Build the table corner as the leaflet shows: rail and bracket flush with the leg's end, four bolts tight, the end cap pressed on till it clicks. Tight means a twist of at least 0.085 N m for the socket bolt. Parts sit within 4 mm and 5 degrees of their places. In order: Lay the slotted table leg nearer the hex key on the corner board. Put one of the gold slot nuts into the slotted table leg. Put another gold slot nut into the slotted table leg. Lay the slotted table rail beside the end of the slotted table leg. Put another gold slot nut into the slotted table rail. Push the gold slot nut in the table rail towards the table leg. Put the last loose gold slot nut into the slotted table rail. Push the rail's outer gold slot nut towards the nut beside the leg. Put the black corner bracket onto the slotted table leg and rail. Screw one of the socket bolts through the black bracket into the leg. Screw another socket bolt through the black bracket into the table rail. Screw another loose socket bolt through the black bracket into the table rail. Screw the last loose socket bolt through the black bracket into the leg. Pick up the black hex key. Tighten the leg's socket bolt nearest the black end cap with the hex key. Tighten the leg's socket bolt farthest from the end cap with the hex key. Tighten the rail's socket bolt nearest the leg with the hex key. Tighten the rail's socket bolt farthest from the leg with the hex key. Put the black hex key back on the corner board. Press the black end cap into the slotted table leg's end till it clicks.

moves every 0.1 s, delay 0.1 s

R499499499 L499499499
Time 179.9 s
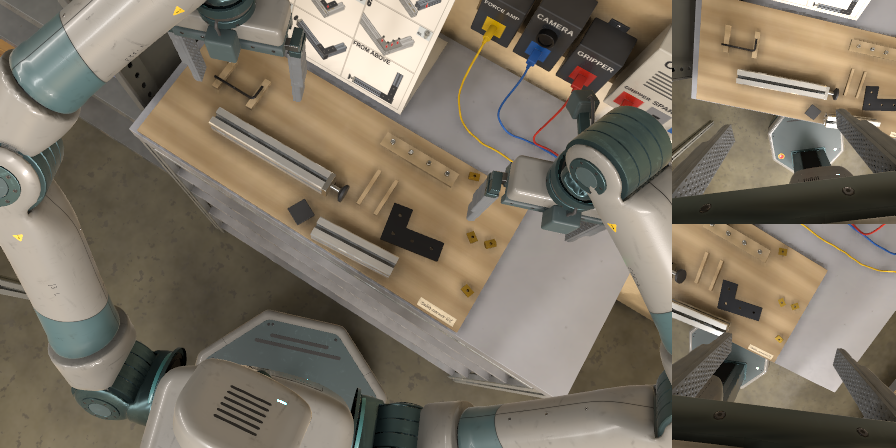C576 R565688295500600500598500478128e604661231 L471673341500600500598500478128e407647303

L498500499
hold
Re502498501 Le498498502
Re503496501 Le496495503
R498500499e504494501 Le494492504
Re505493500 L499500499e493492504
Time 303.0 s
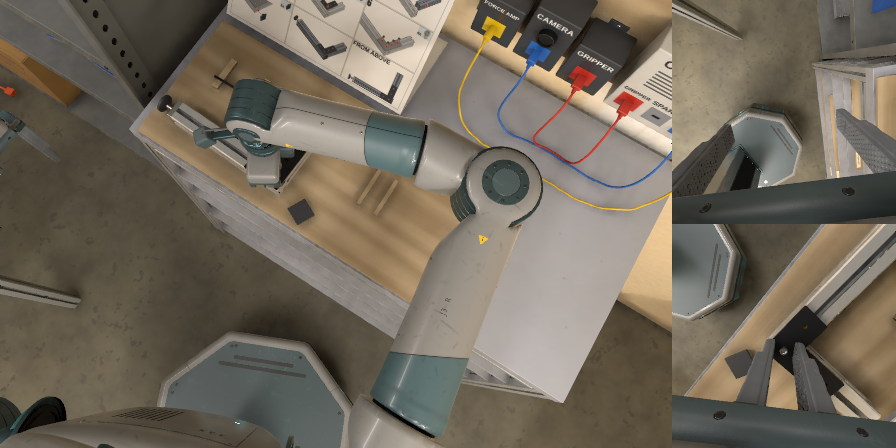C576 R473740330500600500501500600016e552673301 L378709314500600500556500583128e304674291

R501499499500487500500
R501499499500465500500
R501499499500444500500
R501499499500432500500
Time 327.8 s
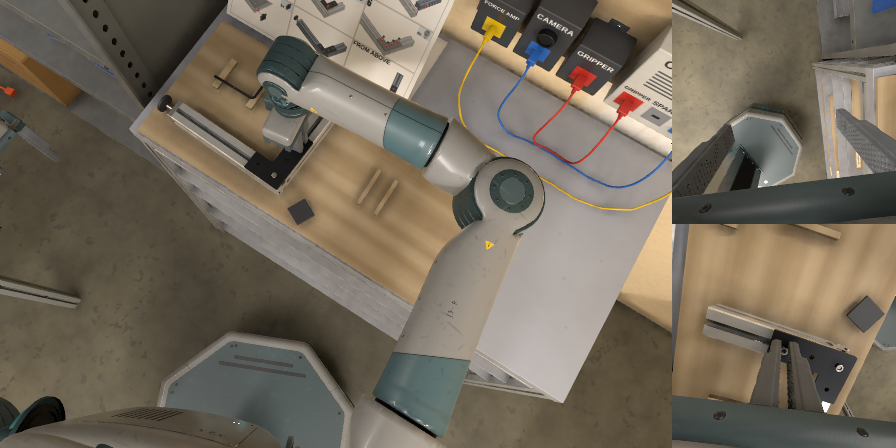C576 R484739346500600500440500420009e555679299 L378709314500600500556500583128e304673291

R501499499500572500500
R501499499500572499500
R501499498500572500500
R501499498500572500500e500499500
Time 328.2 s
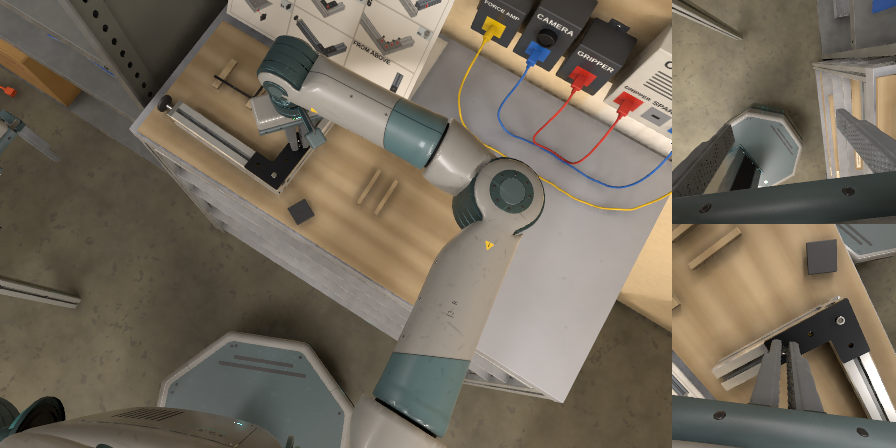C576 R484739346500600500400500492009e555679299 L378709314500600500556500583128e304673291

R501499498500572500500
R501499499500571500500
R501499499500571500500
R501499499500571500500
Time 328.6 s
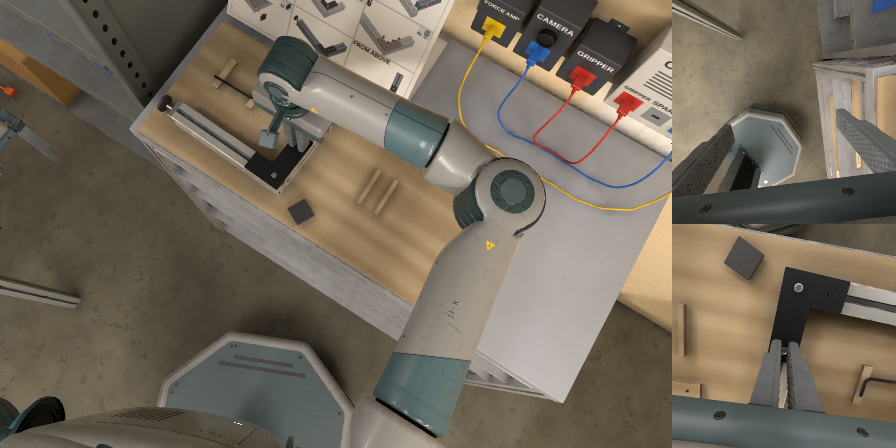C576 R484739346500600500428500570009e555679299 L378709313500600500556500583128e304673290

R501499499500572500500
R500499499500571500500
R500499499500555500500
R500499499500532500500
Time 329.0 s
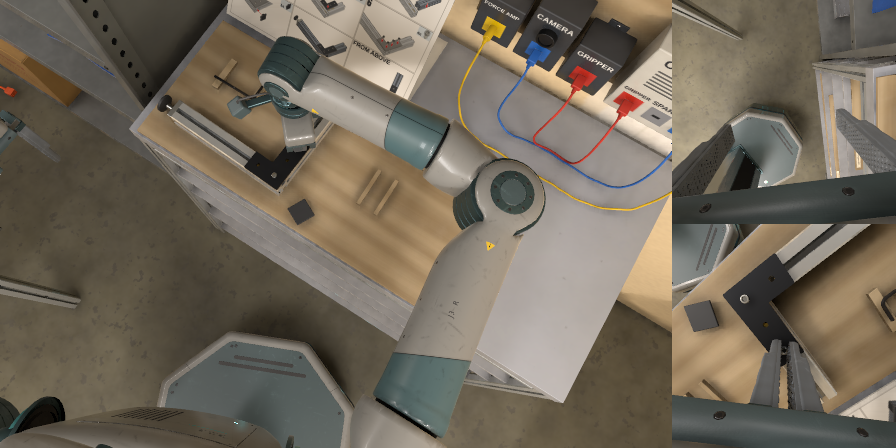C576 R484739346500600500504500600009e555680299 L378709313500600500556500583128e304673290

hold
hold
hold
R501499499500500500514
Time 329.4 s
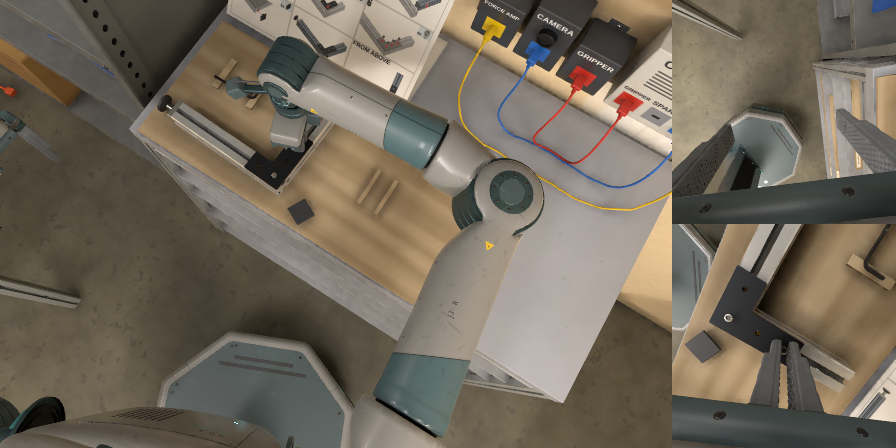C576 R484739346500600500522500598009e555680299 L378709314500600500556500583128e304673290

R501499499500500500507
hold
hold
hold
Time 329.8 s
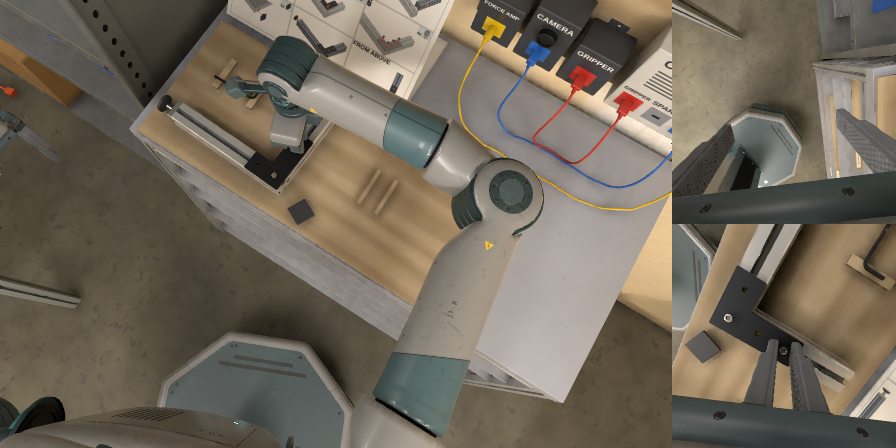C576 R484739346500600500522500598016e555680299 L378709314500600500556500583128e304673290

R501499498500484500500
R501499498500461500500
R500499499500440500500
R500499499500431500500
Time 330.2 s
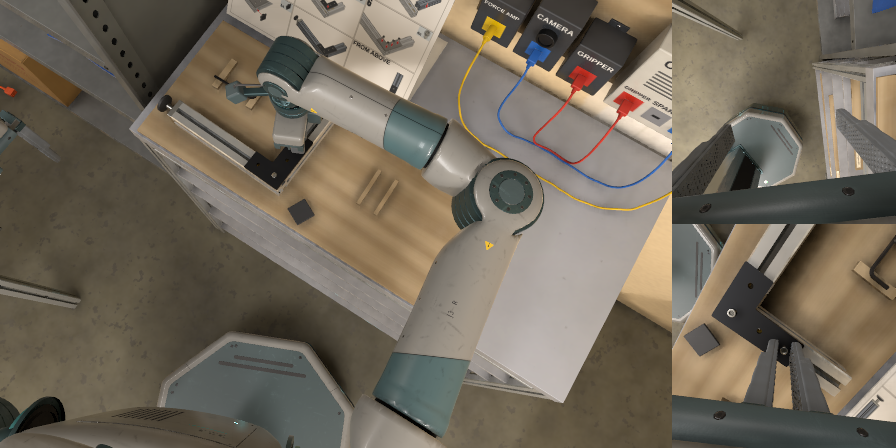C576 R484739346500600500496500600016e555680299 L378709313500600500556500583128e304673290

R500499499500429501500
R501499499500428501500
R501499499500428501500
R501499499500428500500
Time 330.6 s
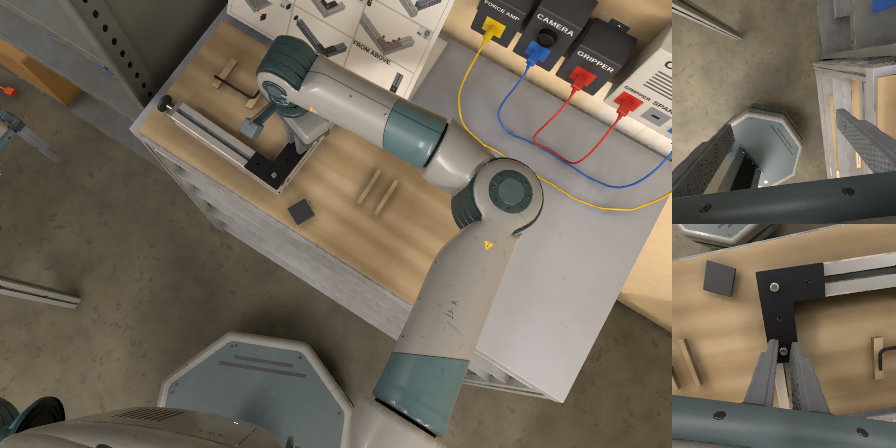C576 R484739346500600499431500572016e555680299 L378709314500600500556500583128e304673291

R501499499501428500500e500496500
R501499499501428500500
R501499499500429500500
R501499498500429500500
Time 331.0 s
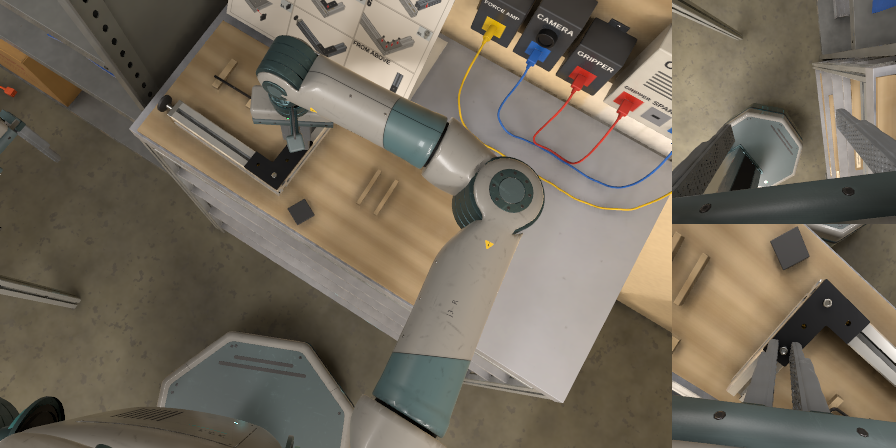C576 R484739346500600500401500484016e555678299 L378709314500600500556500583128e303673290

R501499499500428500500
R501499499500428500500
R501499499500428500500
R501499499500428500500
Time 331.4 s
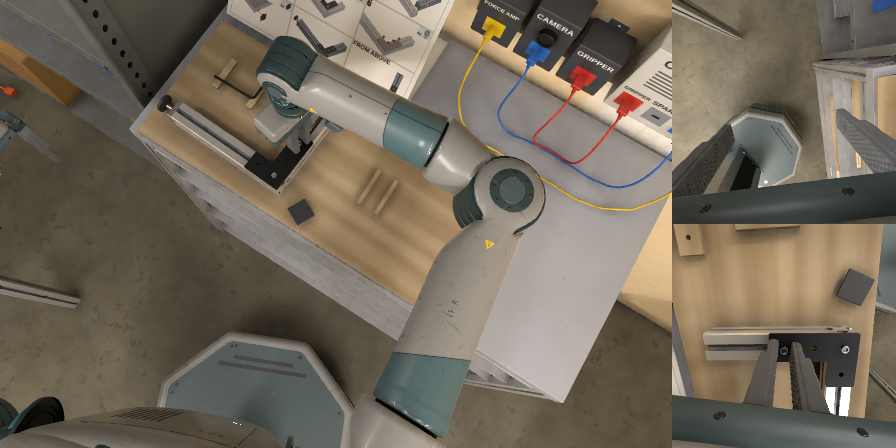C576 R484739346501600500446500416016e555678299 L378709314500600500556500583128e303673290

R501499499500428500500
R501499499500429500500
R501499498500429500500
R500499498500428500500
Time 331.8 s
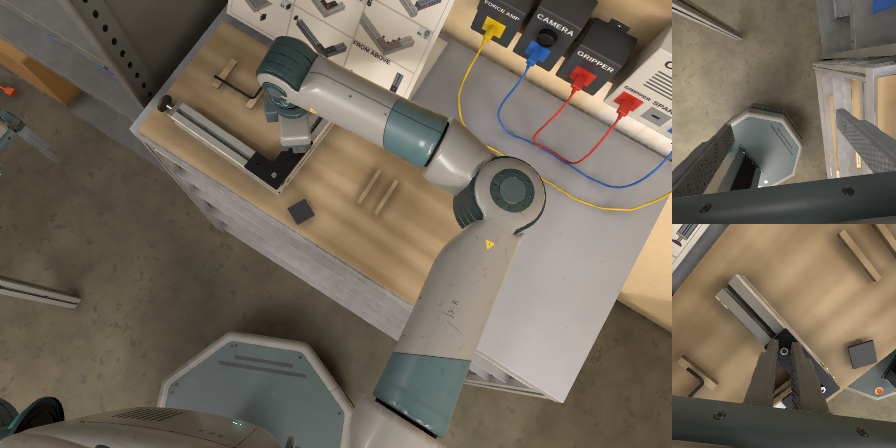C576 R484739346500600500527500404016e555678299 L378709313500600500556500583128e303673290

R500499499499428500500
R500499499499428500500
R501499499500428500500
R501499499500428500500
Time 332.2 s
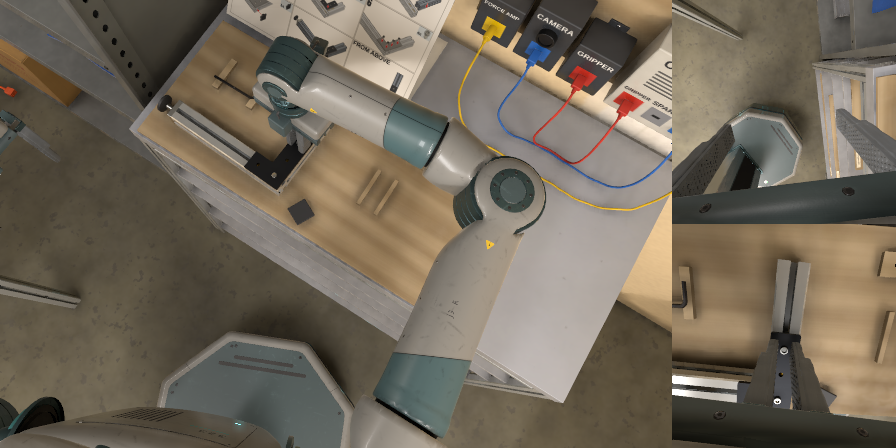C576 R484739346500600500590500457016e555678299 L378709313500600500556500583128e303673290

R501499499500428500500
R501499499500429500500
R501499499500429500500
R501499499500439500484
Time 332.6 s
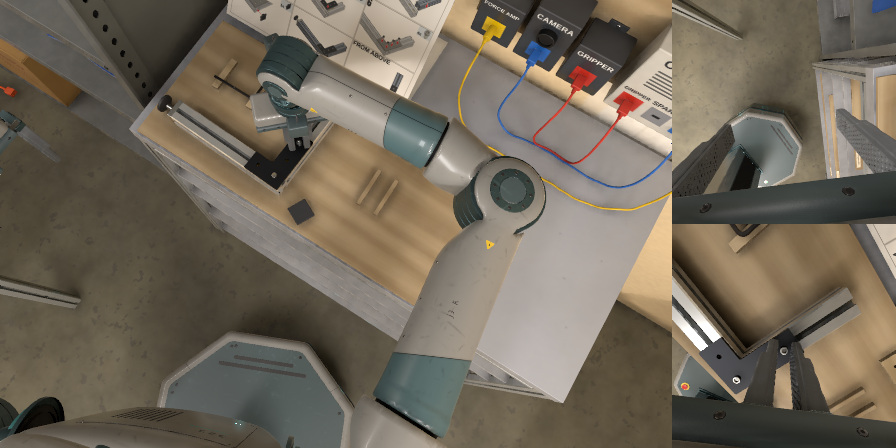C576 R484739346500600500592500539016e555678299 L378709313500600500556500583128e303673290

R501499499500461500500
hold
hold
hold
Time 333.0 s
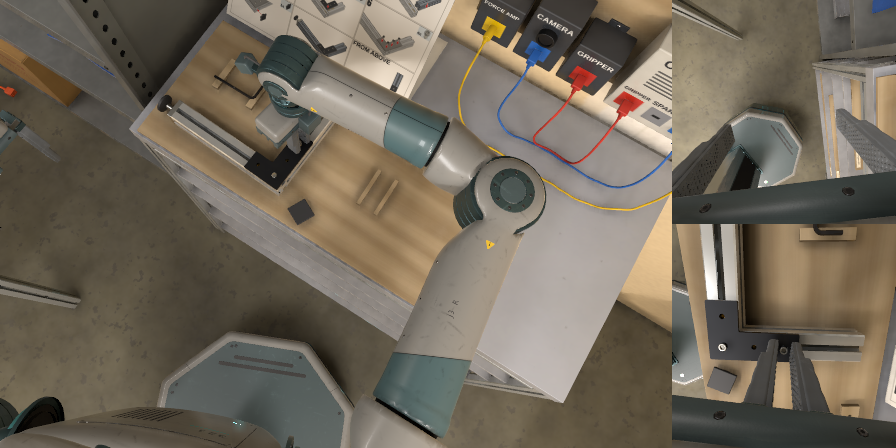C576 R484739346500600500566500575011e555678299 L378709313500600500556500583128e303673290

hold
R500499498500510500500
R500500498500532500500
R500500499500554500500
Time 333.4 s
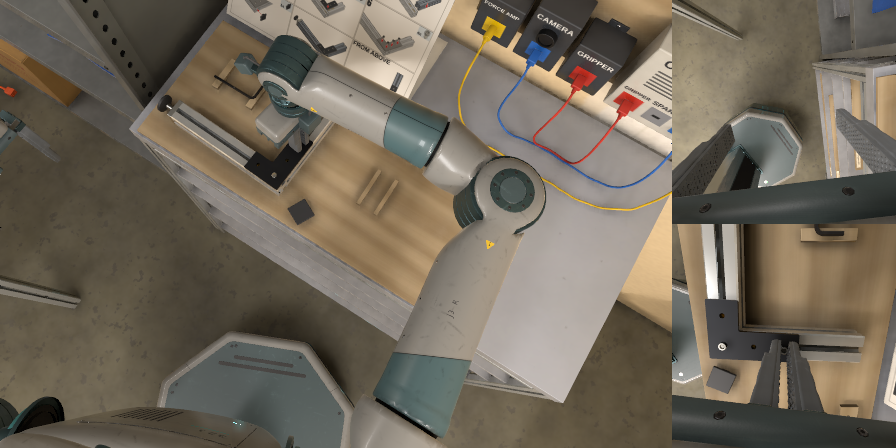C576 R484739346500600500570500571009e555678299 L378709314500600500556500583128e303673290

R501500499501567500500
R501500499501571500500e500500500
R501500499501572500500
R501500499500572501500
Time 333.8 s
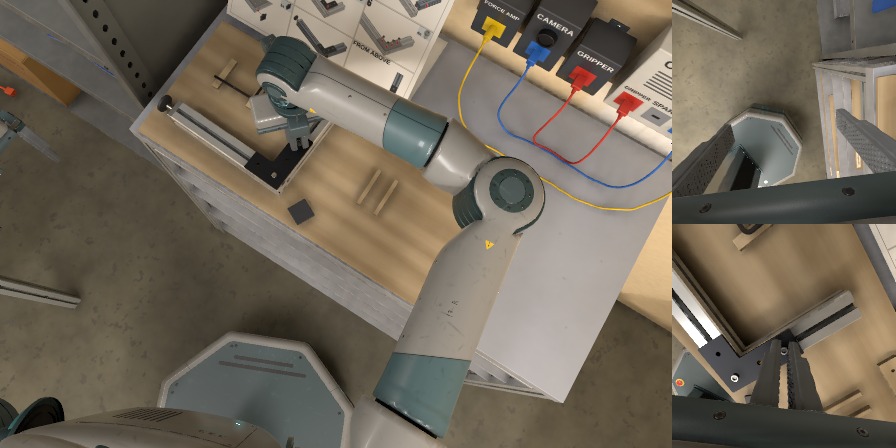C576 R484739346501600500600499503009e555678299 L378709313500600500556500583128e303673290

R501500499500572501500
R501500499500572501500
R501500499500572500500
R501500499500572500500
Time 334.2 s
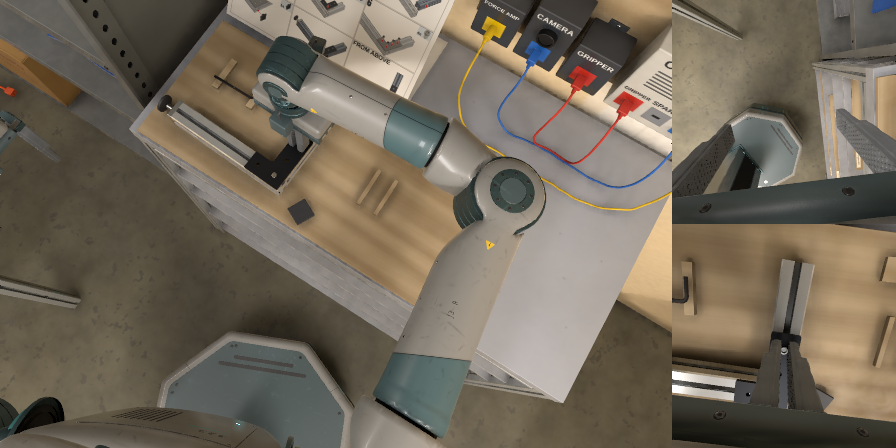C576 R484739346500600500568500427009e555679299 L378709313500600500556500583128e303673290

R501500499500572500500e498499501 Le501501501
R501500499500572500500
R501500499500572500500
R501500499500572500500
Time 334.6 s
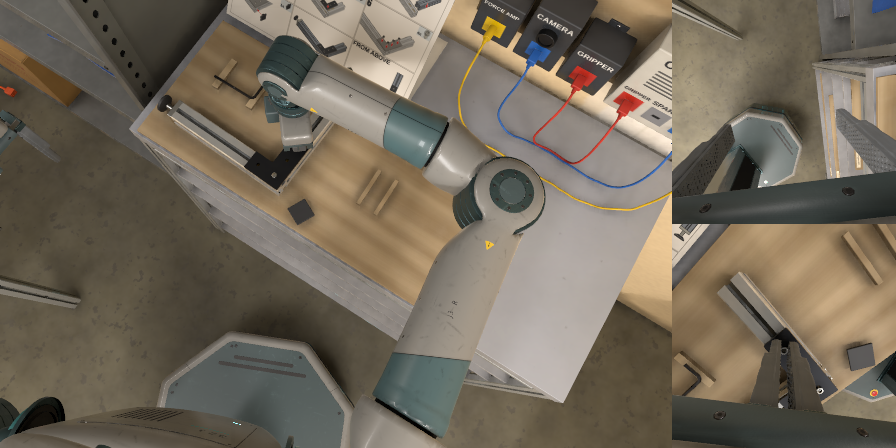C576 R484739346500600500490500401009e555678299 L378709313500600500556500583128e304673290

R501500499500572500500
R501500499500572500500
R501500499500571500500
R500500499500571500500
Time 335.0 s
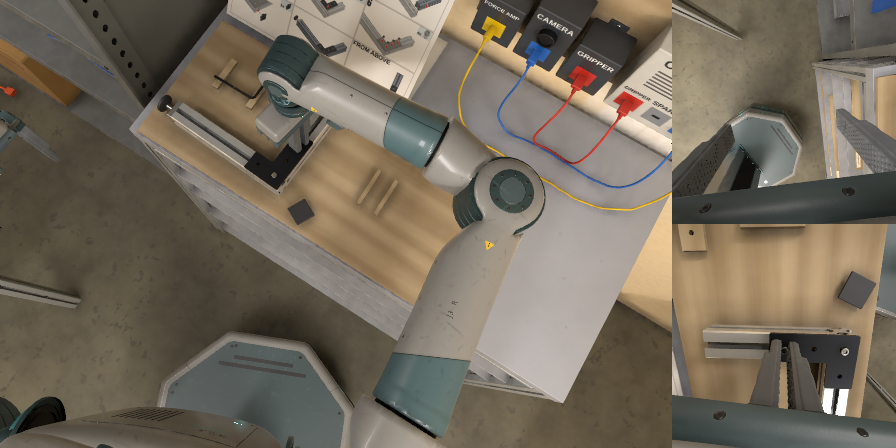C576 R484739346500600499419499442009e555679299 L378709313500600500556500583128e304673290

R500500499500572499500
R500500499500572499500
R500500499500572500500
R500500499501572500500
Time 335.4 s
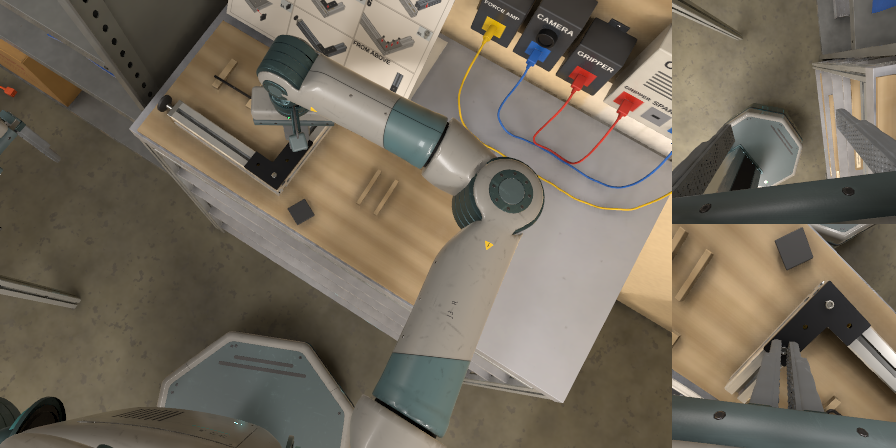C576 R484739346500600499403500523009e555679299 L378709313500600500556500583128e304673290

R501500499501572500500
R501500499500572500500
R500500499500572500500e498500501
R500500499500572500500
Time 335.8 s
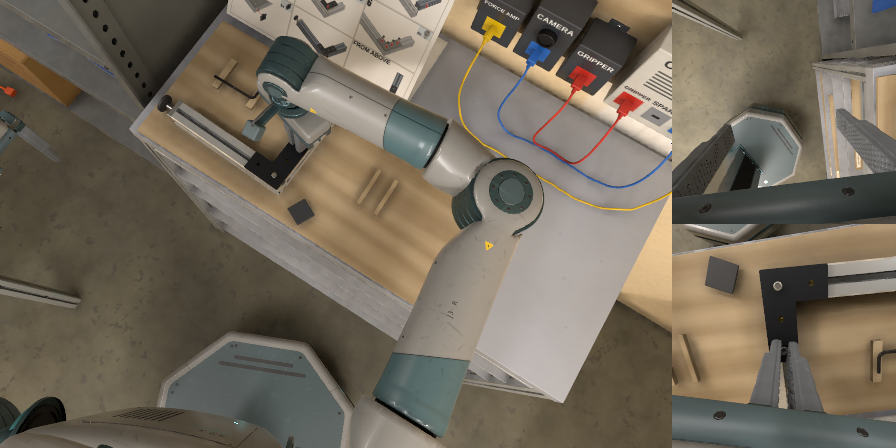C576 R484739346500600500453500588009e555680299 L378709313500600500556500583128e303673290

R500500499500566500500
R500500499500546500500
hold
hold
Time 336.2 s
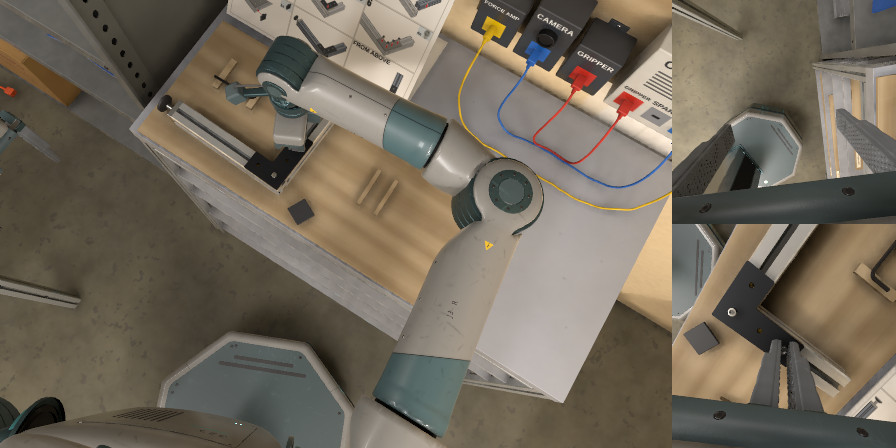C576 R484739346500600500520500598009e555680299 L378709313500600500556500583128e303673290

hold
R501500499501500501500
hold
hold
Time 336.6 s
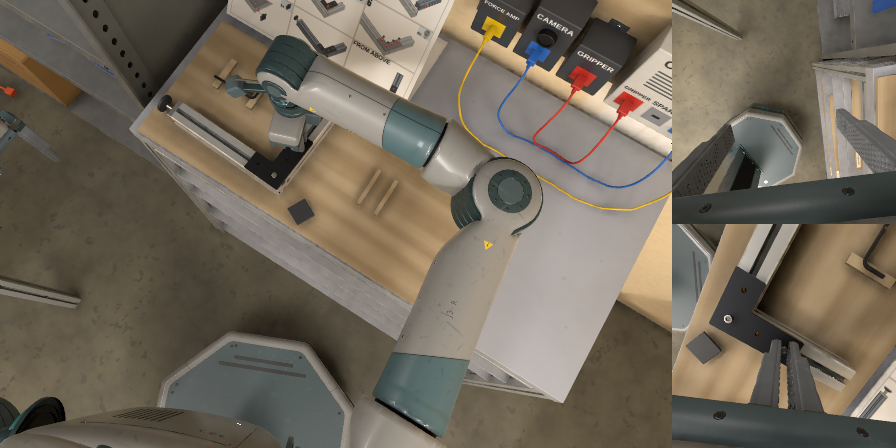C576 R484739346500600500523500597009e555680299 L378709313500600500556500583128e303673290

R500500499500500500514
R500500499500500500507
hold
hold
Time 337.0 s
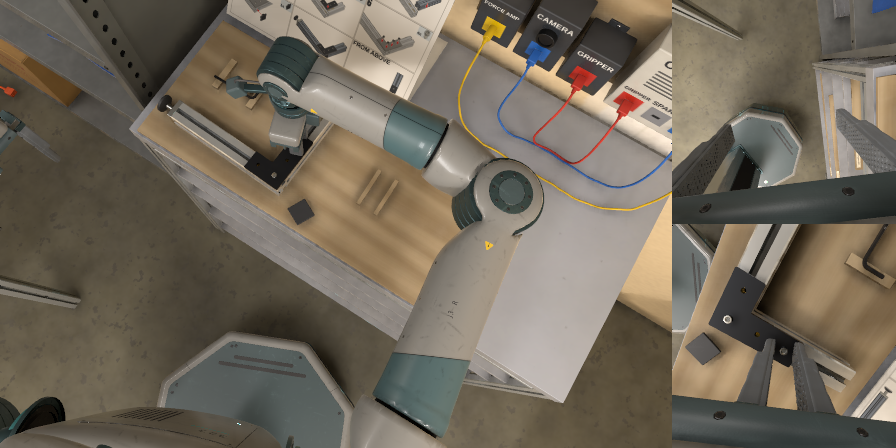C576 R484740346500600500524500597016e555680299 L378709314500600500556500583128e303673290

R501498499500499500500
R501498499500485500500
R501499499500462500500
R501499499500442500500
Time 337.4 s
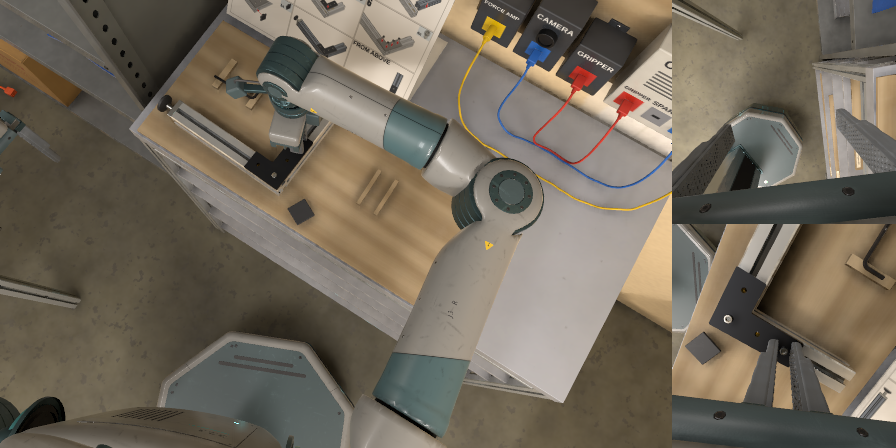C576 R484739346500600500515500599016e555680299 L378709313500600500556500583128e303673290

R501499499500432500500
R501499499500429500500
R501499498500428500500
R501499498500428501500
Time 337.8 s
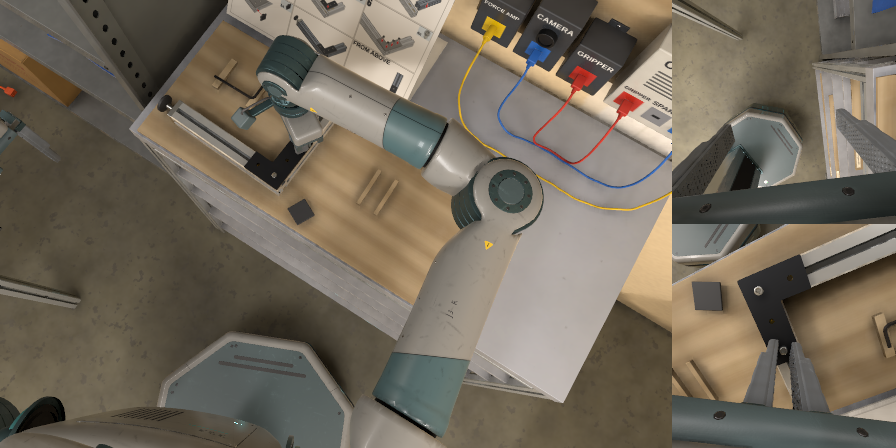C576 R484739346500600500441501581016e555680299 L378709314500600500556500583128e303673290

R501499499500428501500
R501499499500428501500
R501499499500428500500
R500499499501428500500
